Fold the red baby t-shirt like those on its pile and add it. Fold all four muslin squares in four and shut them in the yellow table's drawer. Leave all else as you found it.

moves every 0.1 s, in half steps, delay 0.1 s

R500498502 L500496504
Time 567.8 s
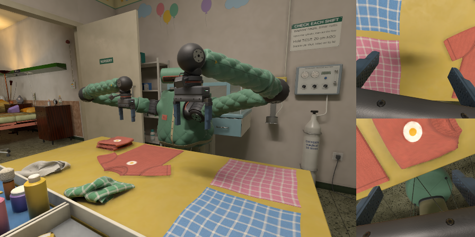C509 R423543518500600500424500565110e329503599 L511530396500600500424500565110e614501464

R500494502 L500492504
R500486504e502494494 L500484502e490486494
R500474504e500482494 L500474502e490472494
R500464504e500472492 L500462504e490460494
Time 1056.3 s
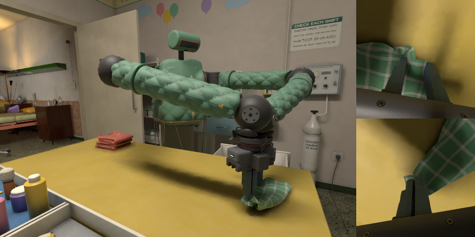C509 R545569358500600501594500533002e441479425 L566578390500600500551500586028e651488478

L498498504494500504500
L498498504494500504500
L496498504494500504500
L496498504494500502500
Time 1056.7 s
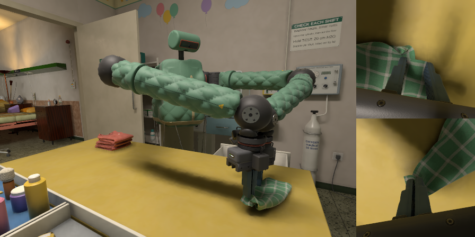C509 R545569358500600501594500533002e441479425 L566578390498600497551504586028e653489480

L496498504494498502500
hold
hold
hold
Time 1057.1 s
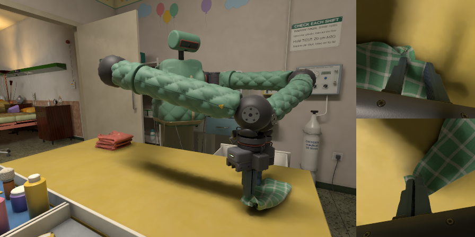C509 R545569358500600501594500533002e441479425 L566578391496600493550507586028e654489481

L498498502
L498500502
L498502502
L498504502
L498504500500500500493
L496504498
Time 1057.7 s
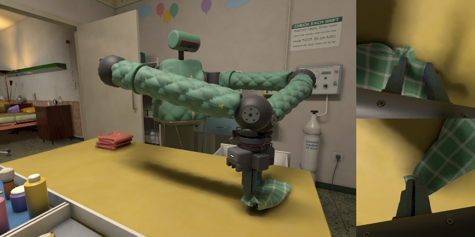C509 R545569358500600501594500533002e441479425 L566579391496600493550507586028e654490481

L496504496500500500490
L496502496
L496502496500500500492
L494502496
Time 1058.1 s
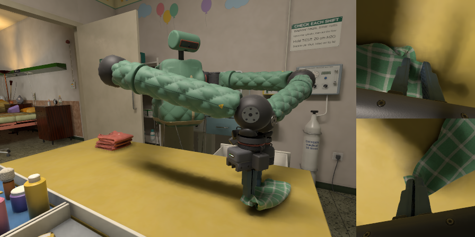C509 R545569358500600500594500533002e441479425 L565579390496600494550507586019e653490481

L494502496500500500494
L494502494500500500494
L494500494
hold
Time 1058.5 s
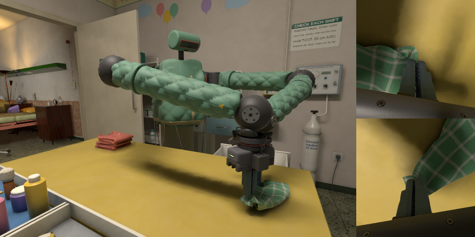C509 R545569358500600501594500533002e441479425 L564579389496600494550507586004e652490480

hold
L498502502
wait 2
R498494500500496498500 L498490504498502502500
R498492500500494496500 L500478506
